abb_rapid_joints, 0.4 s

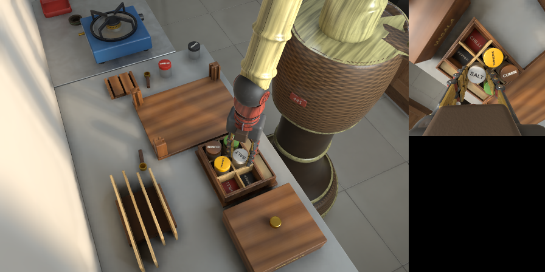R joints 1 19 47 99 0 15 -24, 477 -8 77, 0 0 -100, 39 -92 0, 46. Torso joints 345. Base. Camera 935 281 917, -42 -40 -82, -69 72 0
MoveAbsJ [1.1,18.5,46.6,99.3,0.3,15.2,-24.2], vmax, fine, tool0;
g_MoveTo 46.1;
Set_torso [344.6];
Set_base [0.0,0.0,0.0];

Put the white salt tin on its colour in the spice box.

MoveAbsJ [1.0,19.2,46.8,98.9,0.1,14.8,-23.9], vmax, fine, tool0;
g_MoveTo 61.3;
Set_base [0.1,0.1,0.0];
